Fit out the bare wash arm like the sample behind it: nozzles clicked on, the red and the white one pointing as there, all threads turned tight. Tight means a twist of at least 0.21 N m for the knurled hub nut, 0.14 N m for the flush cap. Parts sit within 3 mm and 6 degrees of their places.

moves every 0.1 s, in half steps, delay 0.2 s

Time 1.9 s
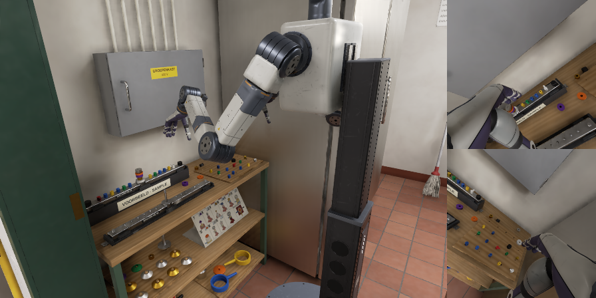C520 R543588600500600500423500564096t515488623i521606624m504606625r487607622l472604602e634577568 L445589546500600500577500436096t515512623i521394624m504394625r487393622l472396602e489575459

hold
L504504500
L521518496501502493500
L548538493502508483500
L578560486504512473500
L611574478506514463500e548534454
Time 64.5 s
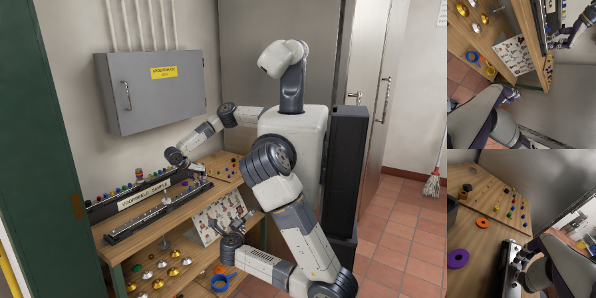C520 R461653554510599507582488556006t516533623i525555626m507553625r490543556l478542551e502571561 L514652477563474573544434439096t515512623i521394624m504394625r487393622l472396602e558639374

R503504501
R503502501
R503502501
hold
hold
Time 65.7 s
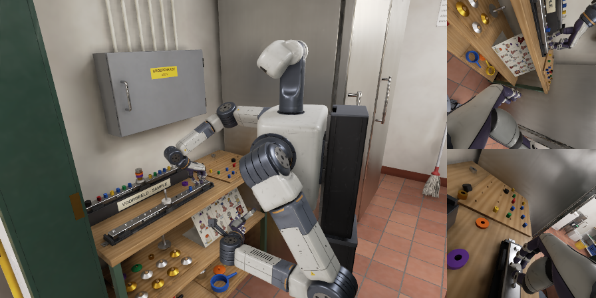C520 R461652554509599506582489556013t516530624i525559626m507557625r490543556l478542551e503570562 L514652477563474573544434439096t515512623i521394624m504394625r487393622l472396602e558639374

R500480500i499501500m500501500r500499503l501497504
R500486500m500499501r499501505l501498505
Rr500499505
Ri500499500
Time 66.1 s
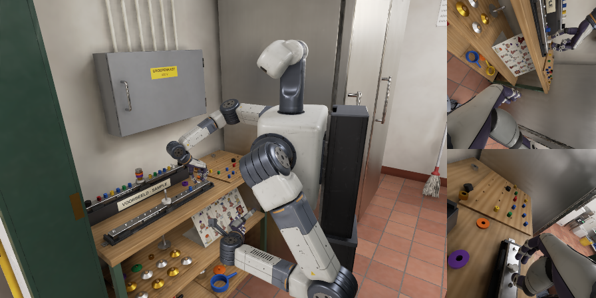C520 R461649554503600502582496556022t515528624i524565625m507565625r490541561l478539556e506567565 L514652477563475573544434439096t515512623i521394624m504394625r487393622l472396602e558639374

Rt500501501r500500502l500500501
Rr500500501l500500501
Rt500504500i500496500m499494499
R504502503t500506500m499494500
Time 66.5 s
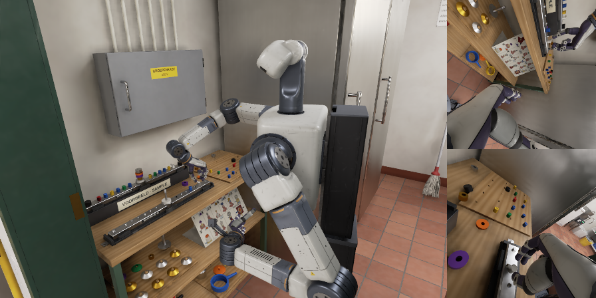C520 R461648554503600502582496556020t515529624i524564625m507565626r490541565l479539559e506567565 L514652477563474573544434439096t515512623i521394624m504394625r487393622l472396602e558639374

Ri500495500m500495500
Rt500505500i500495500m500495500
Rt500505500i500495500m500495500
R500502500t500505500i500495500m500495500
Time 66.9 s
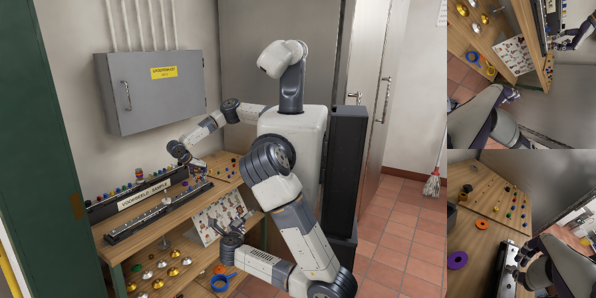C520 R461649554503600502582496557010t515534625i524560625m506559625r490540566l478539560e506567565 L514652477563474573544434439096t515512623i521394624m504394625r487393622l472396602e558639374

R500506500t500505500i499495500m500495500
R501508502t500505500i499495500m500496500
R500508500t500504499i499498499m500497499
R500510500t501508497i499496498m500496498r500500498l500500498
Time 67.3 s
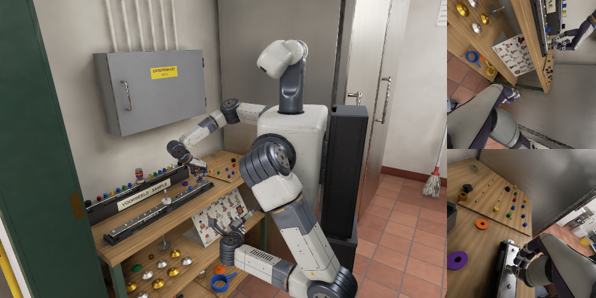C520 R461650554503600502582496556000t515541625i524553626m506552626r490540566l478539560e506568565 L514652477563474573544434439096t515512623i521394624m504394625r487393622l472396602e558639374

R503514501r500500497l501500497
R504518503r500500497
R506522503r500500497l501501498
R507526505r500501498l500501498
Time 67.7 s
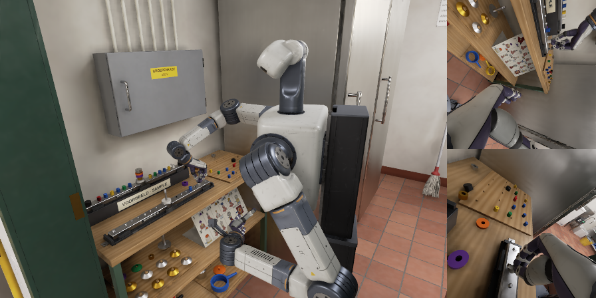C520 R461650554503600502582497557000t515542624i523551625m506550625r490540563l479539557e506568565 L514652477563474573544434439096t515512623i521394624m504394625r487393622l472396602e558639374

R508528507r500501498
R511532508
R508532507
R505530504
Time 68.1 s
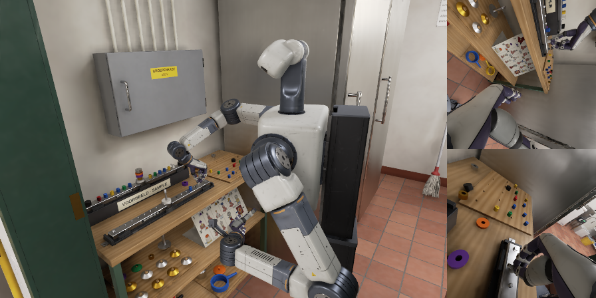C520 R461650554502600502582497557000t515541624i523551625m506549624r490541561l479540555e506568566 L514652476563474573544434439096t515512623i521394624m504394625r487393622l472396602e558639374

R501530502t501510497m500498499r499500499l500500499
R497530499t501511496i499497499r499501498l500501498
hold
R502530504t501508498i500497500m499498500
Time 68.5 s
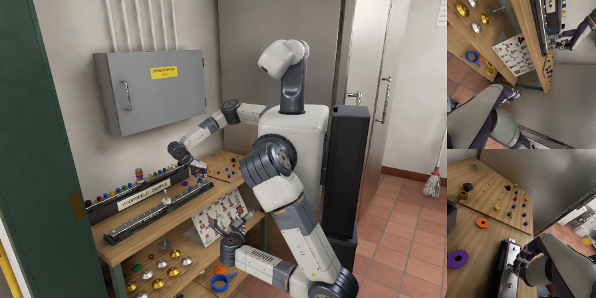C520 R461650554502600503583497556000t515541624i523551625m506550624r490541560l479540554e506568565 L514652477563474573544434439096t515512623i521394624m504394625r487393622l472396602e558639374

R505526504
R505518504
R503512505t500509497i499497498m500497498
R501502506t500510496i499496498e497494499
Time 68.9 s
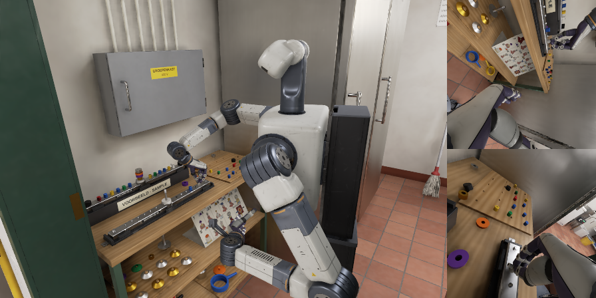C520 R461650553502600503583497556000t516541624i524551626m506550625r490542559l478541553e506568565 L514652476563474573544434439096t515512623i521394624m504394625r487393622l472396602e558639374

R502498504t501512496m500496498r500500499e499490498
Rt501513495i498495498m500496498r500501498l500500499
Rl500500498
Rr500501498
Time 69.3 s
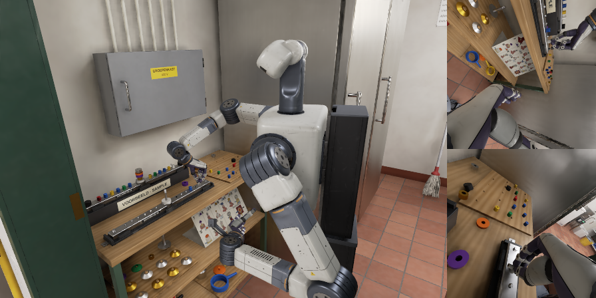C520 R461650554503600502582497557000t515541624i524550625m506549624r490542558l478541553e506567565 L514652477563474573544434439096t515512623i521394624m504394625r487393622l472396602e558639374

hold
R501498502
R501490502t501507497i500501499m500502499r500499502l501500501
R501482502500498500500t501494500i501510501m500511501r500497504l501499503
R498482501498484501500t500485501i502515501m501517501r500498508l500499505
